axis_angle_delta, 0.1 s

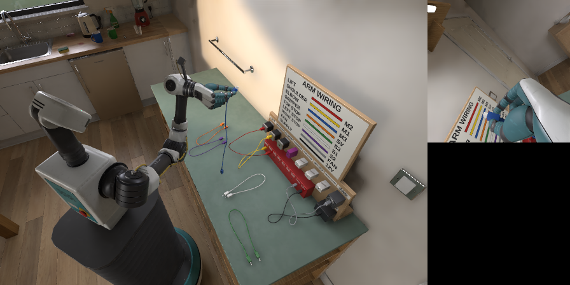R 445 -350 562, 63 -77 -11, -77 -63 -2, 2, tips 16 33 124, 16 56 125, 7 46 63, -10 43 56, -22 42 51. Base. Camera -207 -638 1039, 60 35 -72, 45 -89 -6

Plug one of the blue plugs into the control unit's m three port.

position: 0.4 0.2 -0.1; rotation: -0.18 0.89 -0.41 0.1; gripper: 0.0; thumb: 0.2 1.3 -0.4; index: 0.2 -1.3 -0.5; middle: 0.0 0.0 -0.1; ring: 0.0 0.0 0.0; little: 0.1 -0.1 0.1
base: 0.0 0.0 0.0
